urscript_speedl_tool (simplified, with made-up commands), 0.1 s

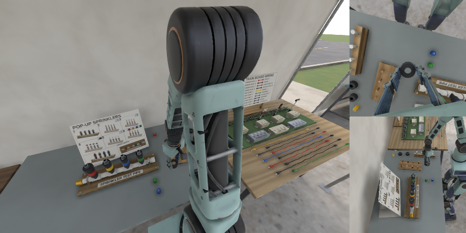R -5 609 352, 0 100 1, -66 1 -75, 46. Base. Camera 754, 0 62 78, 100 0 0

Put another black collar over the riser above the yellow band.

speedl(in_tool([-0.192, 0.101, -0.074, 0.03, 0.00, -1.89]), a=5)
rq_move(189)
set_base([0.000, 0.000, 0.00])
